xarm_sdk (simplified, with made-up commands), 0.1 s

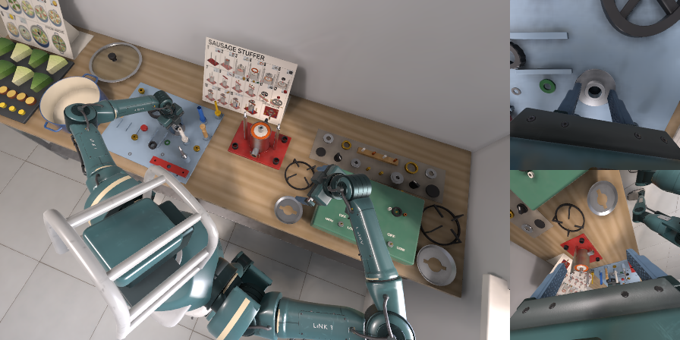R 441 -185 326, 10 41 -91, -100 2 -10, 110. L 419 480 26, 0 0 -100, 100 0 0, 49. Base. Camera 135 -178 1081, 30 20 -93, 60 -80 2
right.set_servo_cartesian([441.1, -185.3, 325.6, -174.0, 24.2, -88.8])
right.set_gripper_position(850)
left.set_servo_cartesian([419.3, 480.3, 25.9, -179.9, 0.0, 89.7])
left.set_gripper_position(379)
base.move(0.0, 0.0, 0.0)

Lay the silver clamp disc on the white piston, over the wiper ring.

right.set_servo_cartesian([441.1, -185.3, 325.6, -173.9, 24.2, -88.8])
left.set_servo_cartesian([419.3, 480.3, 26.9, -179.9, 0.0, 89.7])
left.set_gripper_position(70)
base.move(0.1, 0.0, 0.0)
